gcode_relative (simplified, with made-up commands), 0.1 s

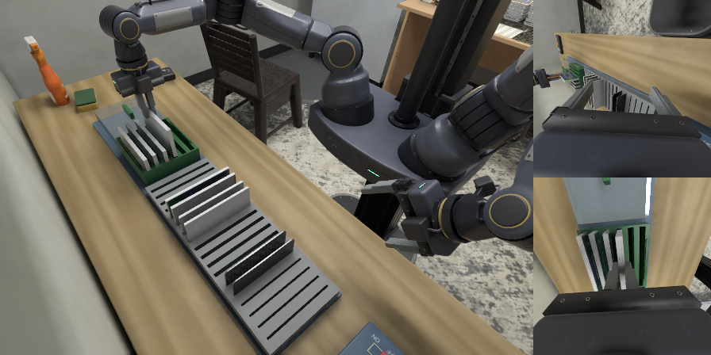R 557 -425 947, 0 5 -100, -100 0 0, 10. L 387 193 980, 0 -70 -71, 1 71 -70, 103. Base. Camera 777 316 1449, -45 -52 -73, -77 64 2

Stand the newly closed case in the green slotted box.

T1 G91 G1 X0.0 Y1.1 Z-0.8 A-0.2 B-0.2 C0.0 S6.5
T2 G91 G1 X0.0 Y0.0 Z0.0 A0.0 B0.0 C0.0 S103.9
